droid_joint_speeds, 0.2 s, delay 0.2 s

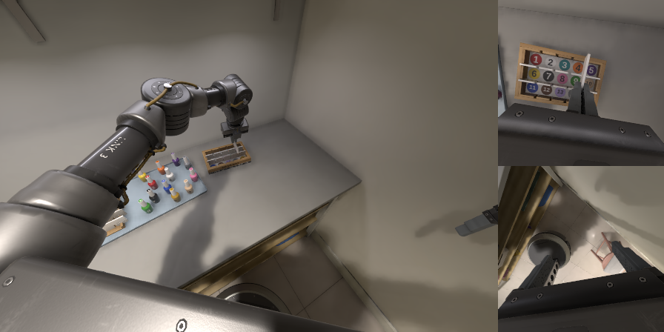R joints -15 116 12 120 -73 19 129, 365 -519 228, 0 0 -100, 0 -100 0, 110. L joints 94 5 -112 45 -71 -1 -17, 732 194 115, 29 17 -94, 51 -86 0, 3. Torso joints 725. Base. Head 10 48. Camera 129 13 620, 66 12 -74, 17 -98 0

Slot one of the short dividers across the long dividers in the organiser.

[-0.01, 0.00, 0.00, -0.02, 0.01, 0.00, -0.02, 0.00, -0.04, -0.08, -0.05, -0.15, 0.03, 0.05, -0.05, 1.00, 0.000, 0.000, 0.000, 0.00, 0.00, 0.00]
